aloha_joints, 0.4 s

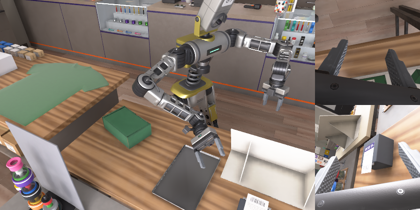R joints 90 74 -126 114 -14 -67 -10, 515 -437 174, 87 -43 -23, -44 -50 -75, 94. L joints 86 23 -85 92 83 -92 -22, 469 61 181, 6 -1 -100, 100 0 6, 62. Torso joints 438. Base. Camera 892 -955 892, -66 47 -58, 60 80 -4
[1.493, 0.406, -1.478, 1.599, 1.449, -1.608, -0.391, 0.56, 1.575, 1.283, -2.196, 1.987, -0.249, -1.178, -0.179, 0.86, 0.438, 0.000, 0.000, 0.000]

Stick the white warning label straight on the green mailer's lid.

[1.493, 0.407, -1.477, 1.599, 1.449, -1.608, -0.391, 0.56, 1.434, 1.059, -2.149, 1.597, -0.454, -0.927, 0.050, 0.86, 0.438, 0.000, 0.000, 0.000]
